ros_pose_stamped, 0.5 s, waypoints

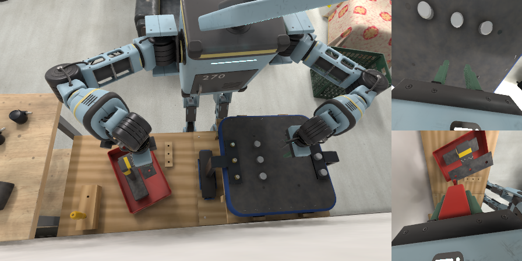R 405 -350 1149, 0 0 -100, -99 -14 0, 42. L 424 199 1037, 0 0 -100, -100 10 0, 37. Base. Camera 623 -268 1836, -38 13 -91, 16 98 7
right_pose: {position: {x: 0.4050, y: -0.3502, z: 1.1490}, orientation: {x: -0.755, y: 0.656, z: 0.001, w: 0.002}}
right_gripper: {position: 0.0418}
left_pose: {position: {x: 0.4236, y: 0.1992, z: 1.0371}, orientation: {x: 0.671, y: -0.741, z: 0.002, w: 0.000}}
left_gripper: {position: 0.0367}
base: {forward: 0.0000, left: 0.0000, turn_left: 0.000}

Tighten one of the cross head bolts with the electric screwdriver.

right_pose: {position: {x: 0.3803, y: -0.1528, z: 1.1551}, orientation: {x: -0.801, y: 0.598, z: 0.004, w: -0.001}}
right_gripper: {position: 0.0319}
left_pose: {position: {x: 0.4236, y: 0.1993, z: 1.0374}, orientation: {x: 0.671, y: -0.741, z: 0.003, w: -0.001}}
base: {forward: 0.0000, left: -0.0001, turn_left: 0.000}
